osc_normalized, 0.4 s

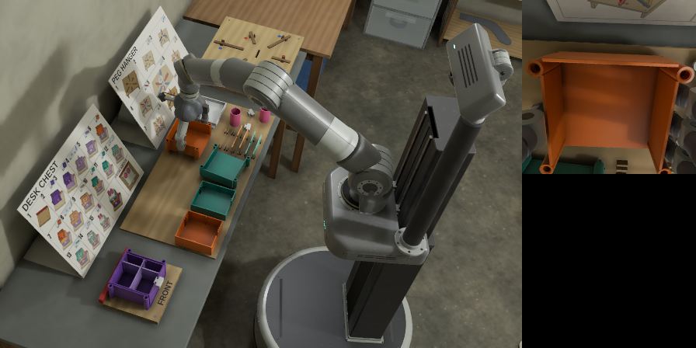R 595 -318 63, 1 0 -100, -28 -96 0, 106, tips 0 -66 176, 30 63 178, 0 63 178, -30 63 178. Base. Camera 458 1107 1608, -6 -63 -77, -100 -3 9

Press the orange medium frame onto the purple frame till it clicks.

[0.025, 0.203, 0.273, 0.000, 0.000, 0.000, -0.20, 0.000, 0.000, 0.000, 0.000, 0.000, 0.000, 0.000, 0.000, 0.000, 0.000, 0.000, 0.000, 0.000, 0.000, 0.000]
